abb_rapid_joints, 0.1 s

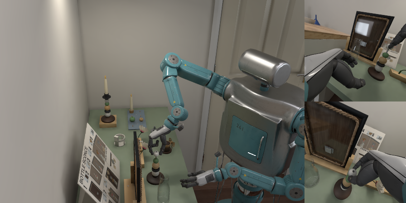R joints 133 42 -143 125 47 -60 144, 520 -234 169, 22 25 -94, 77 -63 1, 12, tips 15 28 124, 15 66 125, 6 44 66. L joints 13 9 -51 108 -24 -38 100, 444 -91 66, 29 -82 -49, -96 -26 -12, 54, tips 15 -12 124, 21 -81 125, 4 -81 125. Torso joints 278. Base. Camera 1235 632 1068, -54 -69 -48, -79 61 2
T_ROB_R: MoveAbsJ [133.0,41.6,-143.3,125.4,46.8,-60.5,143.9], vmax, fine, tool0;
T_ROB_R: g_MoveTo 12.3;
T_ROB_R: Set_thumb [15.1,28.1,124.2];
T_ROB_R: Set_index [15.1,66.5,125.4];
T_ROB_R: Set_middle [6.1,44.3,66.0];
T_ROB_L: MoveAbsJ [13.2,9.2,-50.5,108.0,-23.8,-38.4,99.9], vmax, fine, tool0;
T_ROB_L: g_MoveTo 53.7;
T_ROB_L: Set_thumb [15.1,-12.5,124.1];
T_ROB_L: Set_index [21.1,-81.1,125.2];
T_ROB_L: Set_middle [4.2,-81.3,124.9];
Set_torso [278.2];
Set_base [0.0,0.0,0.0];

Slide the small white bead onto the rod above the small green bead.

T_ROB_R: MoveAbsJ [127.6,43.5,-140.1,124.7,43.5,-62.7,143.5], vmax, fine, tool0;
T_ROB_R: g_MoveTo 0.0;
T_ROB_R: Set_thumb [15.1,33.6,123.2];
T_ROB_R: Set_index [16.2,60.0,124.4];
T_ROB_R: Set_middle [6.1,44.5,66.4];
T_ROB_L: MoveAbsJ [13.2,9.2,-50.5,107.8,-23.9,-38.2,100.0], vmax, fine, tool0;
T_ROB_L: Set_thumb [15.3,-12.4,124.1];
T_ROB_L: Set_index [21.0,-81.2,125.1];
T_ROB_L: Set_middle [4.2,-81.4,124.8];
Set_torso [279.3];
Set_base [-0.1,-0.1,0.0];
